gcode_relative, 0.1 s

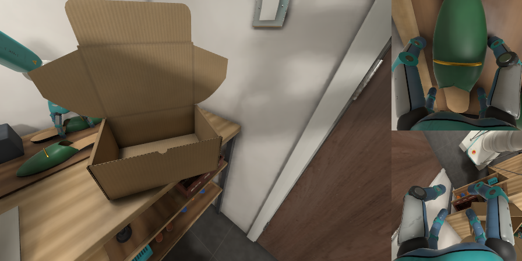R 348 -156 1125, 0 0 -100, 0 100 0, 52, tips 0 -33 123, 33 0 123, 0 33 123, -33 0 123. L 406 691 826, 6 12 -99, 41 -91 -9, 122, tips 0 68 123, 67 0 123, 0 -68 123, -68 0 123. Base. Head 24 36. Camera 156 35 1153, 74 33 -59, 41 -91 0

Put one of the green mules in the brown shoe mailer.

T2 G91 G1 X0.0 Y0.0 Z0.0 A0.0 B0.0 C0.0 S110.9
T2 M100 (middle) 0.0 0.9 0.1
